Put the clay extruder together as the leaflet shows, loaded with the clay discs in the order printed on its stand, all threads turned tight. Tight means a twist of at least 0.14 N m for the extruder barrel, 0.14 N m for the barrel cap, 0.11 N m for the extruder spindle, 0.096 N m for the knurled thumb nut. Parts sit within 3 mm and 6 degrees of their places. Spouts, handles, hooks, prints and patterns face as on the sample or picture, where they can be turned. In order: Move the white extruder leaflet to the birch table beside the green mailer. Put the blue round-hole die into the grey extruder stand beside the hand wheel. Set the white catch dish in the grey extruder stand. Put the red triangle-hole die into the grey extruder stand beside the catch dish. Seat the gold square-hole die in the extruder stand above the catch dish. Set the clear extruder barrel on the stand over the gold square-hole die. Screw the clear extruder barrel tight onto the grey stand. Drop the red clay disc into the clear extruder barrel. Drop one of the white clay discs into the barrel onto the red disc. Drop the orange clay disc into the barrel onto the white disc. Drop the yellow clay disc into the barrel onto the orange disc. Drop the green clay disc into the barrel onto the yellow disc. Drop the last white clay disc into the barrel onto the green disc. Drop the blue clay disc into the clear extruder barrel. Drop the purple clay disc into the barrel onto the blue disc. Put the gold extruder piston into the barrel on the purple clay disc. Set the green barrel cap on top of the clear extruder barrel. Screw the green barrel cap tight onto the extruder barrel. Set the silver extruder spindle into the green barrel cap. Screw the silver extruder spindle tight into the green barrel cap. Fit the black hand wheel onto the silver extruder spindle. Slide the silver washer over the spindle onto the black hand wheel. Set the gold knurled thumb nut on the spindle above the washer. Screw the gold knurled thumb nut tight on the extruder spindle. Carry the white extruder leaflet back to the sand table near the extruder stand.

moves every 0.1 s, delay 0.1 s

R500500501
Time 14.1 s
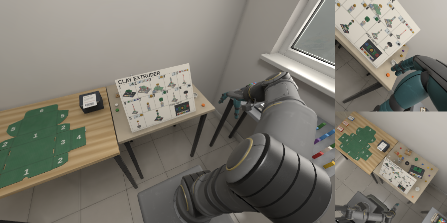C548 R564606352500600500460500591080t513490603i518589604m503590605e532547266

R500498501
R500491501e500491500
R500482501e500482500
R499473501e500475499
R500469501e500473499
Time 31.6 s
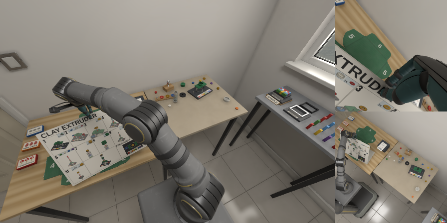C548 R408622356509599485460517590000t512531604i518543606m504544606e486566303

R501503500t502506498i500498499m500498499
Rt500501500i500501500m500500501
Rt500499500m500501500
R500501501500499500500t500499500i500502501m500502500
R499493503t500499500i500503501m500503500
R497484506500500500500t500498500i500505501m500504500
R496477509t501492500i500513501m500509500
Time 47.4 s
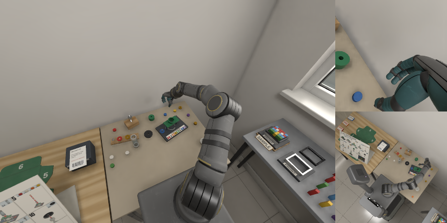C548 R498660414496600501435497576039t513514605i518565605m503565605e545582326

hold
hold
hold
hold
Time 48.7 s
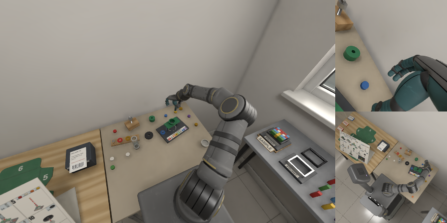C548 R507659404496600501427497568056t513505605i518574605m503574605e555580322

R539507460499476500500
R539508459499477500500
R539508459499477501500
R539509459500477501500
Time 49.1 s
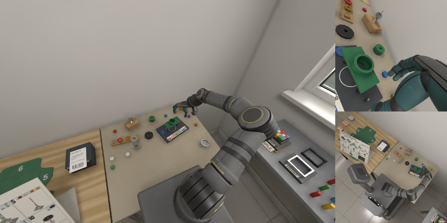C548 R520661390497600500411497546056t513505605i518574605m503574605e568583313

R539510459500476500500
R539511459499476500500
R538511459499476500500
R538512459499476500500
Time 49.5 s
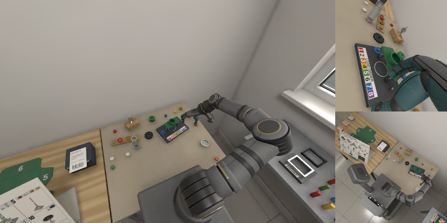C548 R533664377496600499402496520056t513505605i518574605m503574605e576587305

R538513460499477500500e513511481
R537514460499479499500e512510481
R536515463499482499500
R529515469499487500500
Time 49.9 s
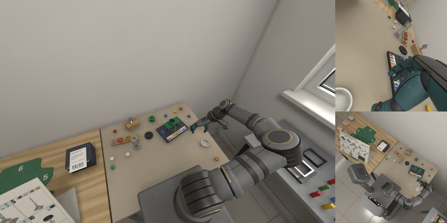C548 R546668363497600498400496494056t513505605i518574605m503574605e581591298

R521513478499492500500
R511509488
hold
hold
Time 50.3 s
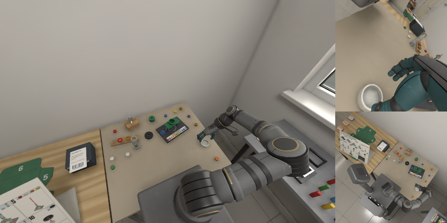C548 R554673354497600497402496482056t513505605i518574605m503574605e583593293

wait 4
R500499501
hold
hold
hold
R500505501
R501511502
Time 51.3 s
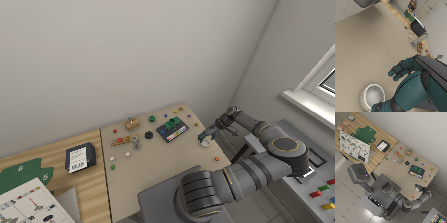C548 R555673354497600497402497481056t513505605i518574605m503574605e583593293

R501519502
R501523502
R500523502
R500518501
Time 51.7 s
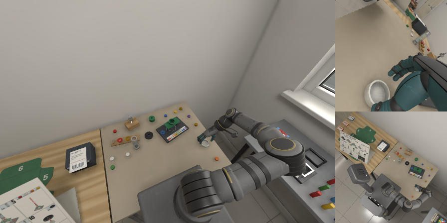C548 R555679354497600497402496482056t513505605i518574605m503574605e583596295

R500511501
hold
hold
R499500500
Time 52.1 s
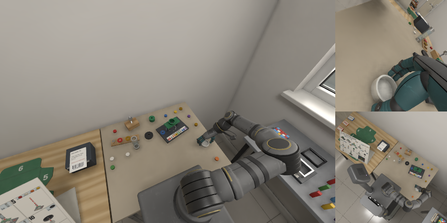C548 R555683354497600497402496482056t513505605i518574605m503574605e583599296

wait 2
Rt500505500i500495500m500495500
hold
Ri500495500m500495500
Rt500504500i500495500m500495500
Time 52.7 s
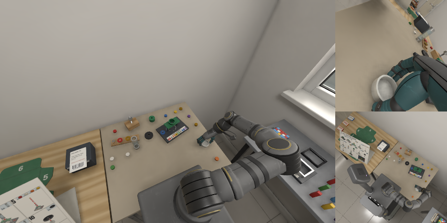C548 R555683354497600497402497482050t513508605i518570605m503570605e583599296

Rt500504500i500495500m500495500
Rt500499500i500495500m500495500
R500500500500499500500t500502500i500499500m500501500
R499498501t500507500i499497500m500501500
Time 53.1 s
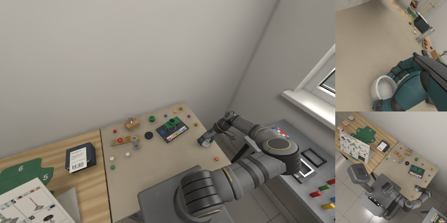C548 R555683354497600497402497481044t513509605i518566605m503566605e583599296

R496491502500498500500t501513499i499496500m500499500
R491483504500497499500i500494499m500497499
R478477509500491499500t501511498i500491498m500495499
R465476515500485500500m500494499
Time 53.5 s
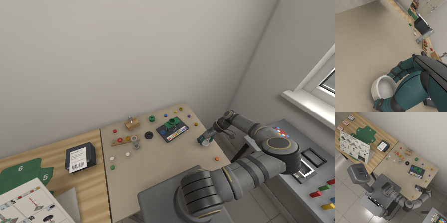C548 R554681355497600497402497479042t513512605i518567606m503567605e583597297

R452479521500480500500
R445483524500477500500t500512499m500496500
R441488525500476500500e474508545
R440494524500475500500
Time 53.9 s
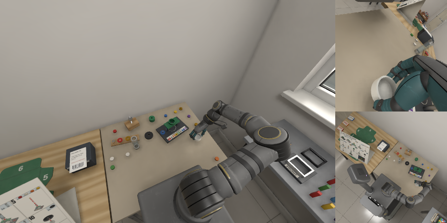C548 R541674361499600497408497460042t513511604i518565605m503565605e577595307

R443501524500476500500
R447507522500478500500
R459512517500484500500
R472515511500490500500
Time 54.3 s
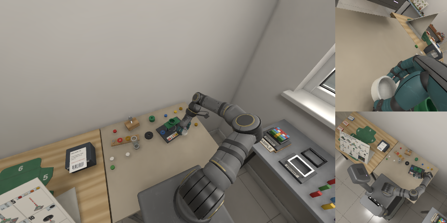C548 R521673369500600496423497436042t512511605i518565605m503566606e566599322

R486512505
hold
R499502501
hold
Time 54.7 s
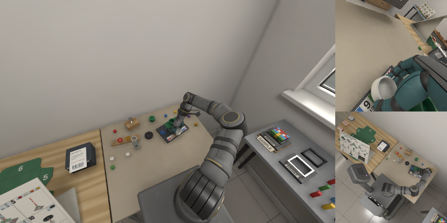C548 R514677372500600496429497429042t512511605i518565605m503566606e560603328

hold
hold
R500501500501500501500
R501502500501500502500t502513499i499493500m500496499
R501503500501500502500
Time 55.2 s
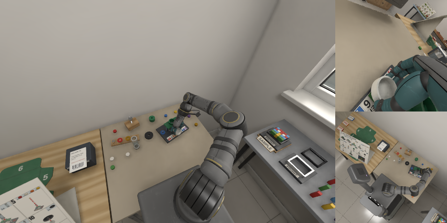C548 R514678372499600496429497429042t512511605i518565605m503566606e560603328

R501503500
R501504500501500501500
R500504500
R500504500
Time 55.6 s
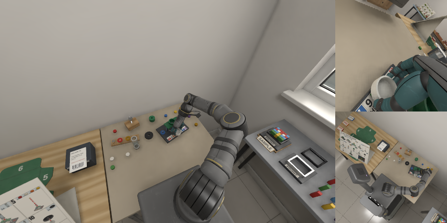C548 R514679372498600497430497429042t513511605i517566606m503566605e561604328

R500503500
R500503500t500512499
R500503500
hold
